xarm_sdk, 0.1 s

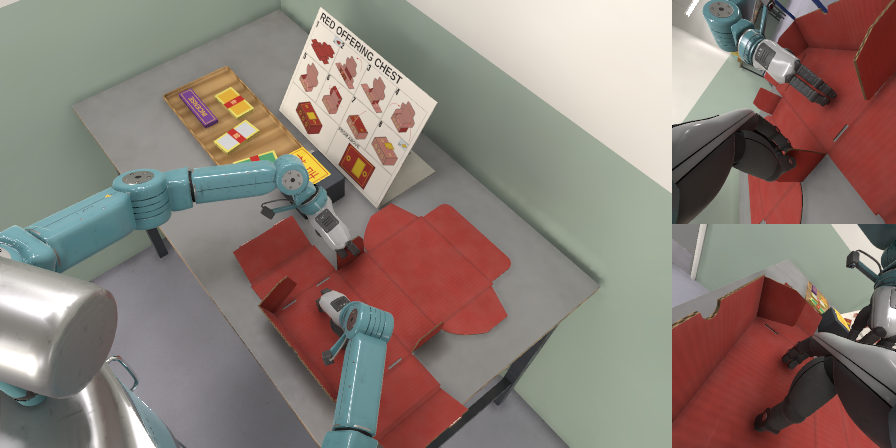R 529 20 17, 1 2 -100, 18 98 2, 84, tips 15 -3 124, 21 96 125, 4 95 126. L 640 130 76, 33 -1 -94, 0 100 -1, 0, tips 16 -42 123, 22 -54 124, 3 -55 124. Base. Camera 207 -404 1173, 35 45 -83, 78 -62 -1
right.set_servo_cartesian([529.0, 20.2, 16.7, 178.9, 0.5, 169.7])
right.set_gripper_position(743)
right.move_thumb(15.3, -3.3, 124.1)
right.move_index(21.4, 96.3, 125.4)
right.move_middle(4.4, 95.1, 125.5)
left.set_servo_cartesian([639.6, 130.4, 76.4, -179.7, 19.2, 180.0])
left.set_gripper_position(0)
left.move_thumb(15.6, -42.0, 122.7)
left.move_index(22.1, -54.0, 124.4)
left.move_middle(3.4, -54.7, 124.3)
base.move(0.0, 0.0, 0.0)

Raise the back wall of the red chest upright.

right.set_servo_cartesian([527.9, 19.2, 2.5, 179.9, 0.0, 169.5])
right.set_gripper_position(733)
right.move_thumb(14.5, 3.9, 125.0)
right.move_index(21.3, 95.9, 125.3)
right.move_middle(1.4, 107.1, 125.6)
left.set_servo_cartesian([633.2, 131.6, 74.0, -179.6, 24.9, 180.0])
left.move_thumb(18.6, -65.8, 111.1)
left.move_index(20.0, -38.9, 116.9)
left.move_middle(4.1, -47.6, 120.9)
base.move(0.1, 0.1, 0.0)
